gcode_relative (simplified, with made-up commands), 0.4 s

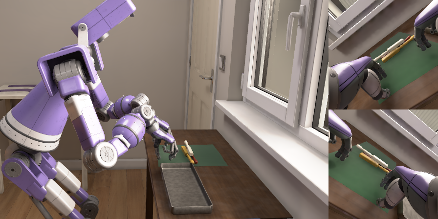R 442 -70 28, 0 0 -100, 100 -1 0, 34, tips 15 23 125, 24 72 125, 6 71 125, -10 40 66. L 443 100 27, 0 0 -100, -100 1 0, 34, tips 15 -22 124, 24 -71 125, 6 -72 125, -10 -40 66. Base. Camera 271 -1420 584, 12 96 -25, 99 -11 3

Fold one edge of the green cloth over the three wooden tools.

T1 G91 G1 X0.7 Y0.1 Z-13.4
T2 G91 G1 X0.4 Y-0.2 Z-13.6
